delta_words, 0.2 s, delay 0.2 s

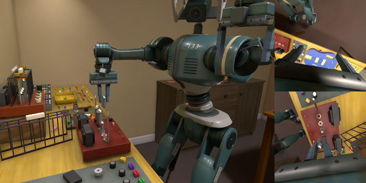R -139 247 806, 1 100 1, -93 1 -37, 20. L 273 28 519, 0 100 0, 56 0 -83, 110. Base. Camera 437, 1 25 97, 100 -2 0

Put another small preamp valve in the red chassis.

R right 6 down 69 near 47 cw 1 close 19 L right 0 B500500500
